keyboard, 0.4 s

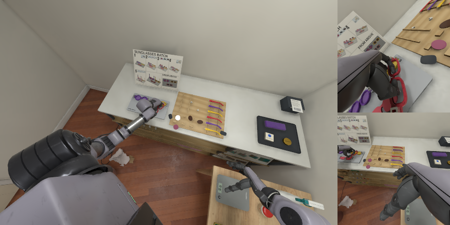R 268 582 -41, -57 82 -3, 44 34 83, 96, tips 15 -12 123, 26 105 124, 5 106 125, -16 106 122, -40 102 103. L -89 845 427, 0 100 0, -55 1 -83, 8, tips 15 -29 108, 22 -59 110, 5 -45 64, -12 -43 57, -28 -40 52. Base. Head 46 65. Camera 1727, 0 91 42, 100 0 0

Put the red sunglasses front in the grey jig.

L> a53 f3 w12 e26 x8
